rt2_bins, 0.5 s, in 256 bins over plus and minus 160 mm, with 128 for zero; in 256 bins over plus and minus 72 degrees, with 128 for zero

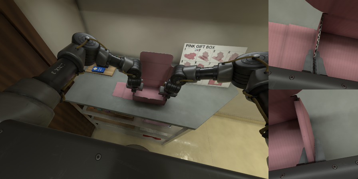R 556 -127 22, 31 0 -95, -1 -100 0, 9. L 565 97 28, 37 5 -93, -1 -100 -6, 5. Base. Head 11 54. Camera 118 14 653, 57 12 -81, 20 -98 0

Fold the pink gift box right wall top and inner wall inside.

0 128 128 128 128 128 128 236 128 128 121 128 128 128 243 128 128 128 128 128
